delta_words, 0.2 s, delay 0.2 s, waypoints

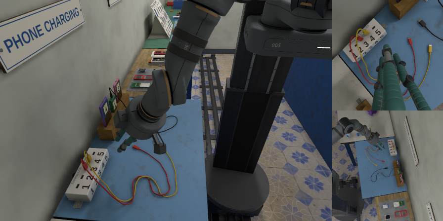R -149 460 436, -50 83 27, 17 -20 96, 26. Base. Camera 588, -2 61 79, 100 3 0

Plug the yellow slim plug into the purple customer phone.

R right 40 away 20 tipaway 25 ccw 19 tipright 13 open 1 B500500500
